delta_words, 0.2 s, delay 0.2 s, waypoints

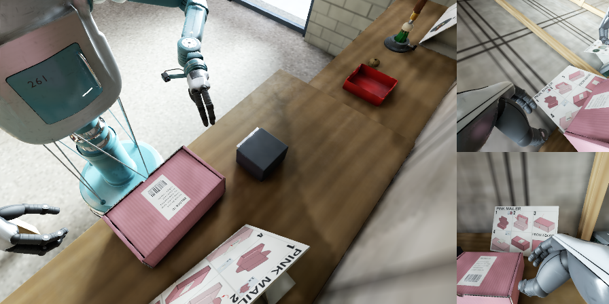R -364 535 165, 57 73 38, 56 0 -83, 41, tips 15 19 125, 21 75 125, 4 74 125. L -63 535 436, 24 67 -70, -21 74 63, 45, tips 15 -17 124, 21 -77 125, 4 -76 125. Base. Camera 1516, -1 85 53, 100 1 0

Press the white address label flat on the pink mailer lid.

done
